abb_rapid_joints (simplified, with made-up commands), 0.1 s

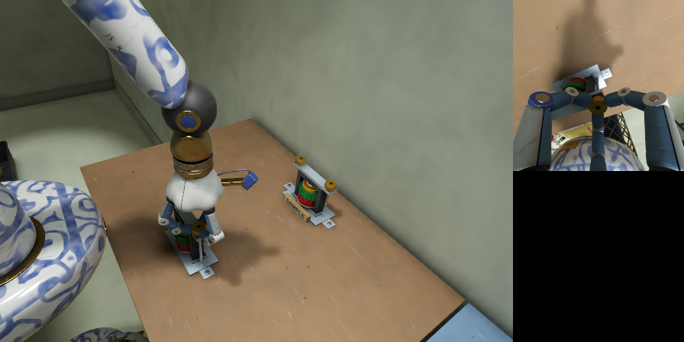R joints 3 16 -18 132 8 33 116, 369 -112 952, -1 -1 -100, -80 -60 1, 20, tips 0 -19 131, 16 9 131, -15 8 132. Torso joints 583. Base. Camera 216 -487 1430, 45 63 -64, 84 -54 6
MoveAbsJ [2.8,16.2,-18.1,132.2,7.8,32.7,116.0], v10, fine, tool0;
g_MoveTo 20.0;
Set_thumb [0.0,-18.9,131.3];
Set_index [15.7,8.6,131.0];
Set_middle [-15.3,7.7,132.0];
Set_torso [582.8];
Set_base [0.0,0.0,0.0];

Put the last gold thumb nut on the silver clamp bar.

MoveAbsJ [-1.1,16.5,-22.5,132.1,9.7,32.9,132.2], v200, fine, tool0;
g_MoveTo 5.0;
Set_thumb [0.0,-12.2,127.7];
Set_index [7.0,4.3,125.4];
Set_middle [-6.6,2.3,126.5];
Set_base [0.0,-0.1,0.0];
